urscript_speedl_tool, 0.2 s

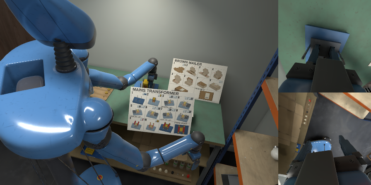R 344 1075 629, 0 100 0, 38 0 -93, 94. L 136 1020 1277, 0 100 0, -23 0 -97, 38. Base. Camera 1936, 3 65 76, 100 -4 0

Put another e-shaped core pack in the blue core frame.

speedl(in_tool([0.000, 0.000, 0.000, 0.00, 0.00, 0.00]), a=5) # right
rq_move(0) # right
speedl(in_tool([0.032, 0.004, -0.047, 0.00, 0.00, 0.00]), a=5) # left
rq_move(153) # left
set_base([0.000, 0.000, 0.00])
